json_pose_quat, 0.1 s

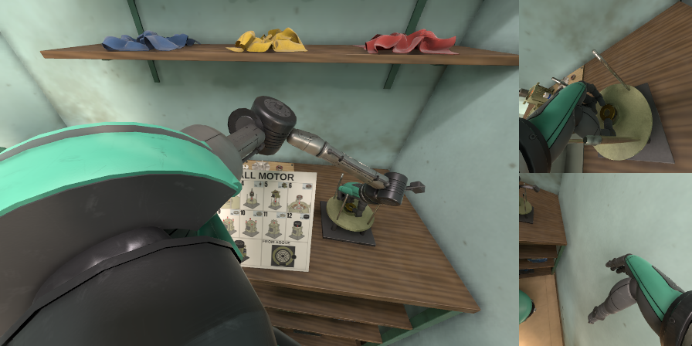R 259 -376 481, 0 0 -100, 99 14 0, 96, tips 15 -12 123, 21 106 124, 4 106 125, -13 107 122, -28 104 102. L 543 259 84, 0 2 -100, -43 -90 -2, 17, tips 17 -24 107, 18 -67 108, 6 -45 64, -10 -41 58, -21 -41 52. Base. Head 57 39. Camera 50 72 586, 42 65 -63, 84 -55 -1
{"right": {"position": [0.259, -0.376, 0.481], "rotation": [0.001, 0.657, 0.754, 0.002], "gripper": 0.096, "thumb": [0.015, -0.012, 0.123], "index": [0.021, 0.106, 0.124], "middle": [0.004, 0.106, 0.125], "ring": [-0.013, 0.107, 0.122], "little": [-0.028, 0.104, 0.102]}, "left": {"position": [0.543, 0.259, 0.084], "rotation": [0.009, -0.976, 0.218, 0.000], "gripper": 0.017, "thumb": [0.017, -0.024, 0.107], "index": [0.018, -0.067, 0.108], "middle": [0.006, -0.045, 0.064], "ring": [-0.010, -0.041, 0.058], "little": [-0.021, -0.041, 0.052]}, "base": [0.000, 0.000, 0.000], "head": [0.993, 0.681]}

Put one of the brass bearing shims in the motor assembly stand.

{"left": {"position": [0.543, 0.259, 0.078], "gripper": 0.002, "thumb": [0.018, -0.028, 0.106], "index": [0.018, -0.062, 0.106], "ring": [-0.010, -0.042, 0.057]}, "head": [0.992, 0.681]}
